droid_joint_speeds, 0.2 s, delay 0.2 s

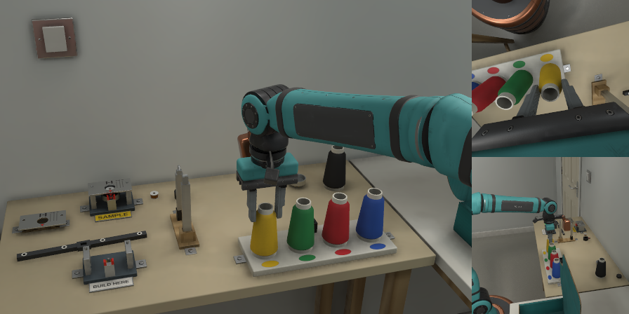R joints -2 -8 113 0 75 20, 566 18 113, 0 0 -100, 31 95 0, 44. Camera -184 581 734, 74 -48 -47, -54 -84 1

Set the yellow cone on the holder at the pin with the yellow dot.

[0.00, -0.01, -0.03, 0.00, 0.04, 0.00, 0.50]
